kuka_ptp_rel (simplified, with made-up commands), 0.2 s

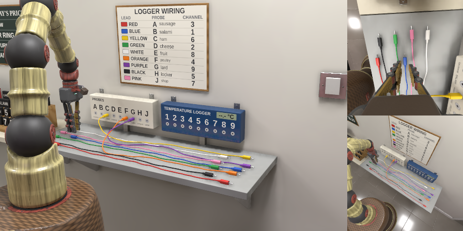R joints -33 16 27 88 0 51 -56, 520 323 54, -1 -1 -100, 100 -2 -1, 22. Torso joints 146. Base. Camera -636 -837 549, 83 48 -28, 49 -87 -3

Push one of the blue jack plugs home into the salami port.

PTP_REL {A1 -0.02, A2 0.12, A3 0.34, A4 0.17, A5 0.15, A6 -0.88, A7 -0.61}
